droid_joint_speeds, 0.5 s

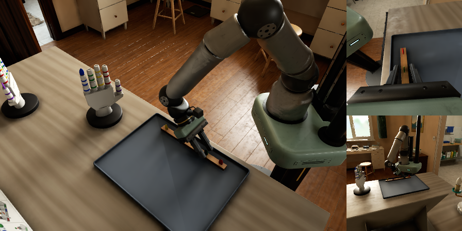R joints -30 41 -29 118 52 75 10, 372 159 34, -50 50 -71, 71 71 0, 30. Torso joints 528. Base. Camera 531 684 743, -6 -70 -71, -100 8 1

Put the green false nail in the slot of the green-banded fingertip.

[0.00, 0.00, 0.00, 0.00, 0.00, 0.00, 0.00, 1.00, 0.000, 0.000, 0.000, 0.000]
